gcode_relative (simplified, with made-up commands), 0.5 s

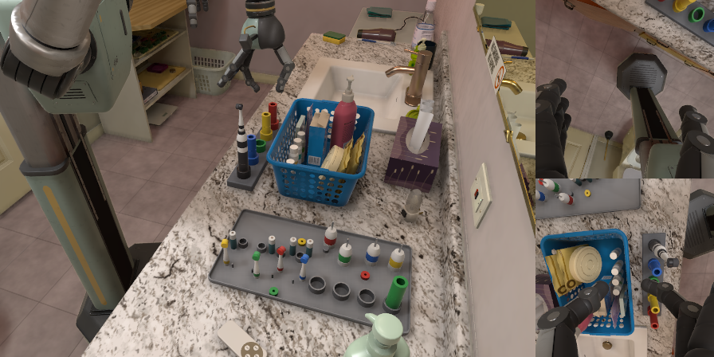R 481 -134 287, 8 -13 -99, -93 36 -12, 37, tips 0 -28 145, 23 102 130, 0 27 146, -23 102 130. L 300 207 345, 0 0 -100, 0 -100 0, 126, tips 0 76 145, 23 -74 147, 0 -74 147, -23 -74 147. Base. Camera 432 -914 670, 5 76 -64, 100 -6 0

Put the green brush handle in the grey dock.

T1 G91 G1 X64.8 Y-119.8 Z-35.5 A6.1 B-5.9 C-30.0 S37.8
T2 G91 G1 X0.1 Y-0.9 Z0.1
